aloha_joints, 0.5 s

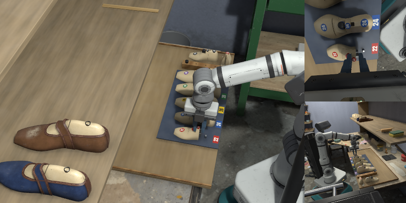R joints -61 -3 112 -1 71 -78, 244 331 68, 0 -1 -100, -65 -76 0, 17. Torso joints 38. Base. Camera -676 995 1293, 64 -33 -70, -46 -89 0
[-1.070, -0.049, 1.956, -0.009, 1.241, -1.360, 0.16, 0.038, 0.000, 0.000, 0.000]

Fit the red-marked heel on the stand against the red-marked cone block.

[-1.068, -0.055, 1.945, -0.009, 1.257, -1.362, 0.30, 0.038, 0.000, 0.000, 0.000]
